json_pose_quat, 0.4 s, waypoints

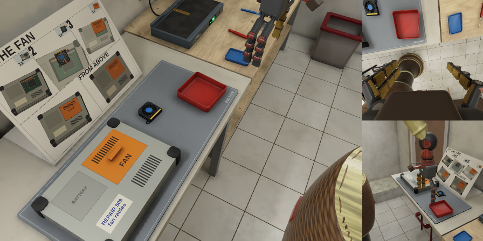R 445 -295 209, 0 0 -100, -6 -100 0, 132. Camera 287 381 707, 32 -54 -78, -84 -54 3
{"arm": {"position": [0.445, -0.295, 0.209], "rotation": [0.001, -1.000, 0.031, 0.002], "gripper": 0.132}}

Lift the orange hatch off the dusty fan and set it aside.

{"arm": {"position": [0.473, -0.239, 0.201], "rotation": [0.000, -0.987, 0.158, 0.003], "gripper": 0.086}}
